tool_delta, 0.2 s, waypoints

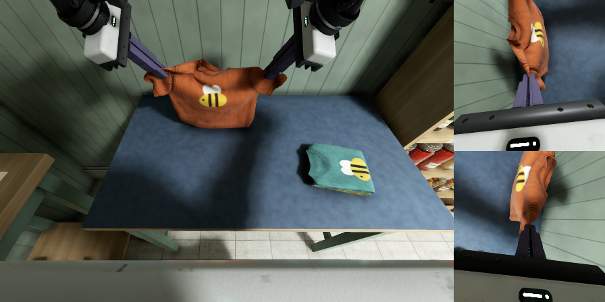R 112 249 428, -32 84 44, 1 -47 89, 3. L -170 249 430, 32 84 44, 0 47 -88, 3. Base. Head 0 54. Camera 480, 0 81 58, 100 0 0

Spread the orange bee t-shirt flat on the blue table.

R497456508500500500498 L498544508500500500497 B499500500
